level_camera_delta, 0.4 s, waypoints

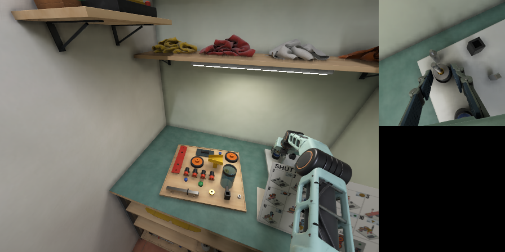R 601 681 681, 26 85 47, 87 1 -50, 46. Base. Camera 756, 0 56 83, 100 0 0

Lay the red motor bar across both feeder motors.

R491403499
